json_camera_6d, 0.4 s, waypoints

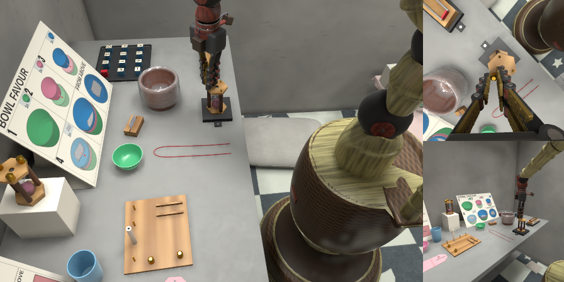R -9 -184 1019, 0 64 77, 76 50 -42, 13. Camera 801, 0 -64 -77
{"arm": {"position": [-0.009, -0.184, 1.019], "rotation": [0.652, -0.585, 0.483, 0.758, 0.500, -0.418], "gripper": 0.013}}

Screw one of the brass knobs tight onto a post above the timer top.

{"arm": {"position": [-0.009, -0.184, 1.020], "rotation": [1.000, 0.020, -0.021, -0.029, 0.770, -0.637], "gripper": 0.009}}
